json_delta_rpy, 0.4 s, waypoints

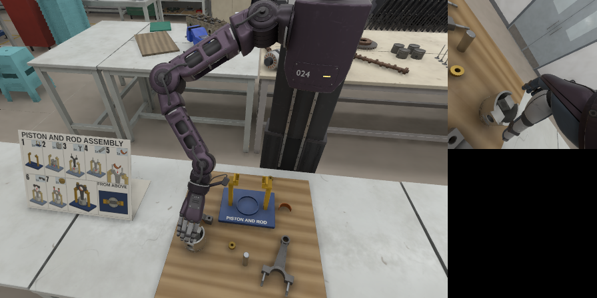R 453 -261 113, 10 -22 -97, 98 21 5, 81, tips 13 -8 104, 18 86 105, 3 88 105, -10 88 102, -24 87 86. Base. Camera 792 -52 789, -70 -22 -68, -30 95 0

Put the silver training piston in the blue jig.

{"arm": {"position": {"x": 6.6, "y": 1.2, "z": -1.3}, "rotation": {"roll": 2.6, "pitch": 3.6, "yaw": -14.5}, "thumb": {"thumb_x": 0.0, "thumb_y": -0.1, "thumb_z": 0.4}, "index": {"index_x": 0.1, "index_y": 0.7, "index_z": 0.1}, "middle": {"middle_x": 0.0, "middle_y": -0.2, "middle_z": 0.0}, "little": {"little_x": 0.0, "little_y": 0.1, "little_z": 0.3}}, "base": {"forward": -0.4, "left": -0.2, "turn_left": 0.0}}
